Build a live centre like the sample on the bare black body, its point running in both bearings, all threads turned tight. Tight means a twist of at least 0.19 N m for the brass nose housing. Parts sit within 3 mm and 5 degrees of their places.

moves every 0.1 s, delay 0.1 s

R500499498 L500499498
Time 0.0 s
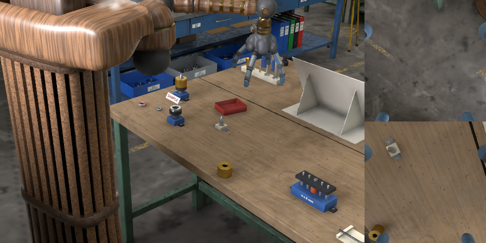C527 R575701747497599514585510449195t500390679i609500679m500609679r391500679e473630746 L358702828510599512552505415195t500610679i610500679m500390679r390500679e448645788

B497503500
B488510500
B476520500
B466529500
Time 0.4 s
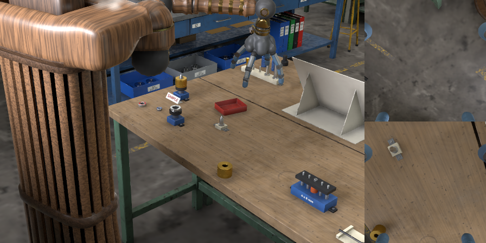C527 R572702746496599513585510449195t500390679i609500679m500609679r391500679e471630745 L355702827509599511552505415195t500610679i610500679m500390679r390500679e445645788

B459535500
R495497499 B456538500
B457537500
B462532500
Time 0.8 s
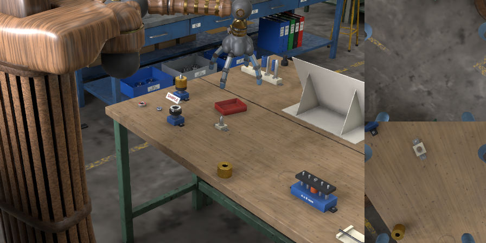C527 R547700740497599514585510449195t500390679i609500679m500609679r391500679e449629740 L330701821510599512552505415195t500610679i610500679m500390679r390500679e424645782

B470524500
B481516500
B493507500
hold
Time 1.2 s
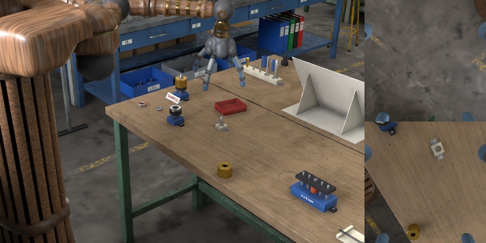C527 R533700736497599514585510449195t500390679i609500679m500609679r391500679e433630736 L315702817510599512552505415195t500610679i610500679m500390679r390500679e408645777

hold
hold
hold
hold
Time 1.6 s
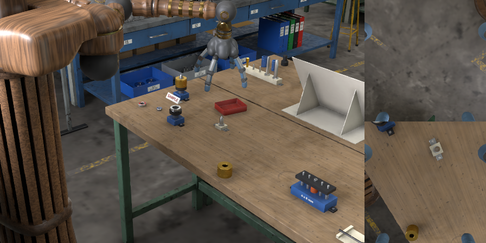C527 R535701737496599514585510449195t500390679i609500679m500609679r391500679e433630736 L317702818510599511552505414195t500610679i610500679m500390679r390500679e407645778

hold
L501499499
hold
hold
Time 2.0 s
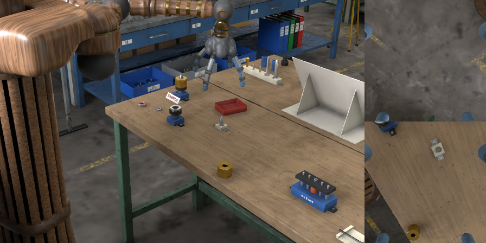C527 R533701737497599514585510449195t500390679i609500679m500609679r391500679e432630736 L316702818510599512552505415195t500610679i610500679m500390679r390500679e407645778

hold
Ri506500498r494500498
Ri516500493r484500493
Ri524500488r476500488
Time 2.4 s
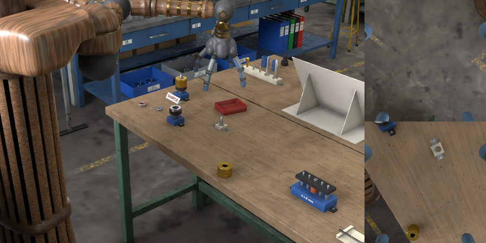C527 R534701737497599514585510449195t500390679i613500678m500609679r387500678e432630736 L316702818510599512552505415195t500610679i610500679m500390679r390500679e407645778

Ri528500482r472500482
Ri519500487r481500487
Ri513500490r487500490
hold
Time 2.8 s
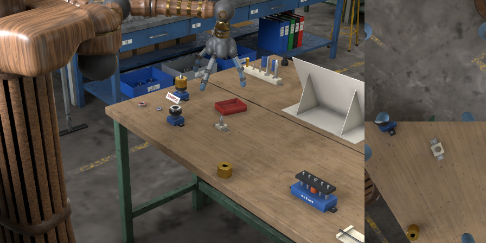C527 R534701737497599514585510449195t500390679i642500661m500609679r358500661e432630736 L316702818510599512552505415195t500610679i610500679m500390679r390500679e407645778

hold
hold
Re503511501
Re503523502
Re503528502
